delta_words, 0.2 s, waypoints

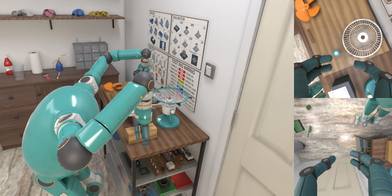R -1 490 631, 1 100 0, -29 0 96, 36, tips 0 -27 145, 12 26 147, -12 26 146. L -21 591 1510, -11 96 26, 99 14 -7, 47, tips 0 33 130, 12 -31 131, -12 -31 131. Base. Camera 821, 1 44 90, 100 -3 0

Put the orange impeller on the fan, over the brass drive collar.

R right 0t500500500i500500499m500500500 L left 35 down 9 away 43 tipaway 3 open 1t500500500i500500500m500499500 B500500500
